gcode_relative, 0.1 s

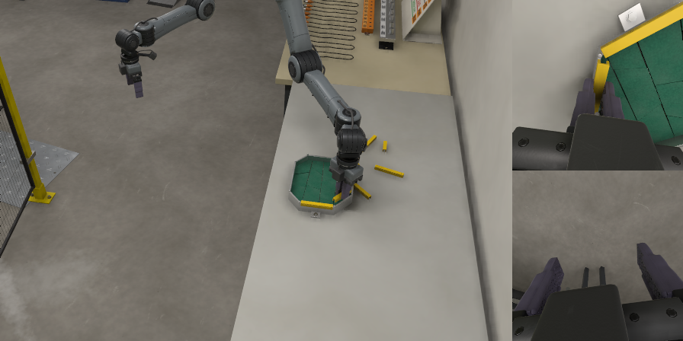R 490 -101 59, 0 0 -100, 0 -100 0, 94. L 104 789 71, 1 0 -100, 23 -97 0, 12. Base. Camera 950 1812 1301, -35 -67 -66, -89 46 1

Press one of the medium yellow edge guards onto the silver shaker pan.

T2 G91 G1 X-1.6 Y0.0 Z-0.5 A0.4 B0.1 C0.5 S0.0
